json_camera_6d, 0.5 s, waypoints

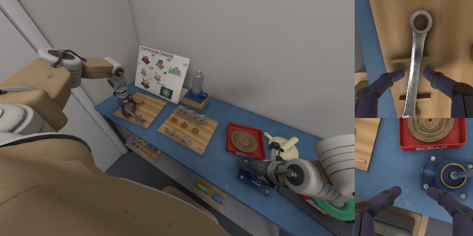R 267 189 457, 2 30 95, 93 34 -13, 39, tips 0 -28 146, 0 28 146. L -298 -33 777, 0 64 77, 48 -67 56, 28, tips 0 23 146, 0 -23 146. Base. Head 32 50. Camera 603, 0 -64 -77
{"right": {"position": [0.267, 0.189, 0.457], "rotation": [0.366, -0.890, 0.270, 0.930, 0.343, -0.130], "gripper": 0.039, "thumb": [0.000, -0.028, 0.146], "index": [0.000, 0.028, 0.146]}, "left": {"position": [-0.298, -0.033, 0.777], "rotation": [-0.875, -0.370, 0.312, 0.484, -0.670, 0.562], "gripper": 0.028, "thumb": [0.000, 0.023, 0.146], "index": [0.000, -0.023, 0.146]}, "base": [0.000, 0.000, 0.000], "head": [0.559, 0.870]}

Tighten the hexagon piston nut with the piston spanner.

{"right": {"position": [0.267, 0.189, 0.457], "rotation": [0.367, -0.890, 0.270, 0.930, 0.344, -0.129], "gripper": 0.039, "thumb": [0.000, -0.027, 0.146], "index": [0.000, 0.028, 0.146]}, "left": {"position": [-0.294, -0.034, 0.776], "rotation": [-0.801, -0.457, 0.387, 0.599, -0.612, 0.516], "gripper": 0.029, "thumb": [0.000, 0.022, 0.146], "index": [0.000, -0.023, 0.146]}, "base": [0.000, 0.000, 0.000], "head": [0.558, 0.871]}
